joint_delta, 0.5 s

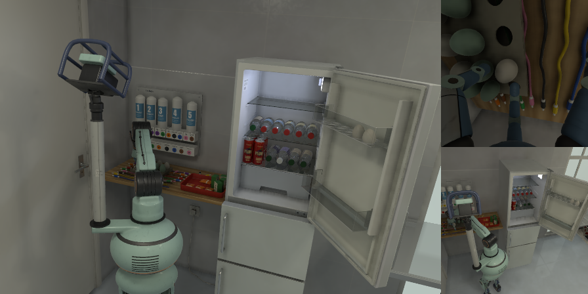R joints -10 54 58 -11 49 -97, 717 91 66, 28 -9 -96, -36 91 -19, 100, tips 0 -54 147, 97 56 127, -7 4 147. Torso joints 317. Base. Camera -1436 -76 925, 94 -17 -31, -15 -99 7

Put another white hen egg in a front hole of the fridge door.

R502517503497480503501t500500500i501500499m500500500 B500500500
